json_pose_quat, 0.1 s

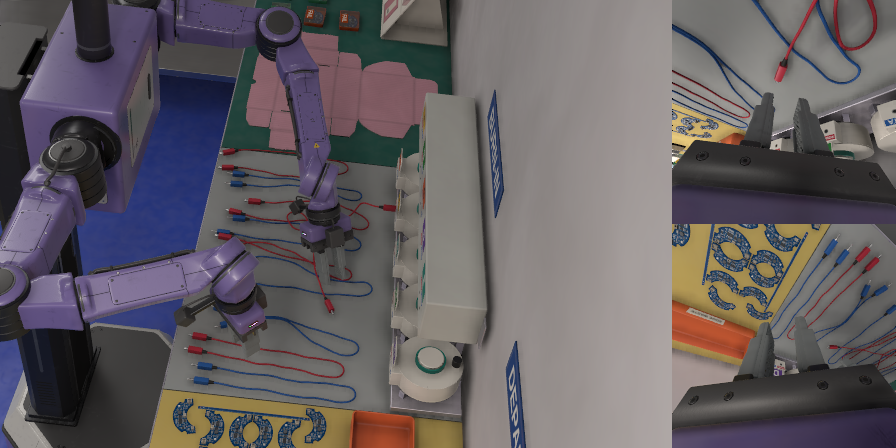R 390 -416 1033, 13 11 -98, -64 76 0, 27. L 529 -103 883, 24 -35 -91, 83 56 0, 26. Base. Camera 500 -1442 2329, 1 72 -70, 99 7 9
{"right": {"position": [0.390, -0.416, 1.033], "rotation": [0.082, -0.342, 0.936, 0.031], "gripper": 0.027}, "left": {"position": [0.529, -0.103, 0.883], "rotation": [0.191, 0.458, 0.862, -0.101], "gripper": 0.026}, "base": [0.000, 0.000, 0.000]}

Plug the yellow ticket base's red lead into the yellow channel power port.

{"left": {"position": [0.531, -0.116, 0.869], "rotation": [0.177, 0.513, 0.833, -0.110]}}
